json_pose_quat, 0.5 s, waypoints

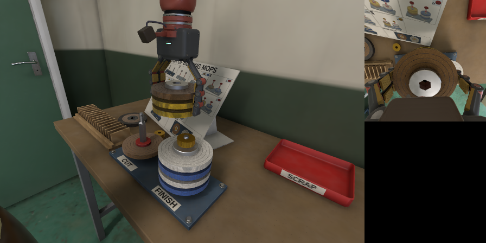R 491 -212 184, 0 -1 -100, -48 -88 0, 123. Base. Camera 87 -328 344, 87 21 -44, 25 -97 4
{"arm": {"position": [0.491, -0.212, 0.184], "rotation": [0.002, 0.969, -0.247, 0.002], "gripper": 0.123}, "base": [0.000, 0.000, 0.000]}

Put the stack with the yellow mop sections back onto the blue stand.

{"arm": {"position": [0.484, -0.113, 0.175], "rotation": [-0.002, 0.970, -0.243, 0.000], "gripper": 0.115}}
